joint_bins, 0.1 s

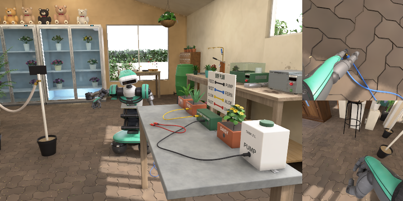R joints 82 76 -38 136 57 -112 140, 536 -317 752, 42 20 -88, 9 -98 -18, 13, tips 17 27 107, 17 67 108, 6 43 75, -10 40 66, -21 39 60. L joints 32 23 -74 32 -34 -22 -90, 317 337 81, 79 -2 -61, 56 -39 73, 48, tips 69 -88 86, 34 -146 93, 6 -157 97, -23 -148 93, -49 -124 82. Torso joints 11. Base. Camera 2787 419 1324, -98 -5 -21, -5 100 -2

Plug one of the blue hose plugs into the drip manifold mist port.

128 128 128 128 128 128 128 35 128 128 128 128 128 128 128 128 128 128 128 128 128 128 128 128 130 125 130 121 131 128 130 128 128 128 128 128 128 128 128 128 128 128 128 128 128 128 128 128 128 128
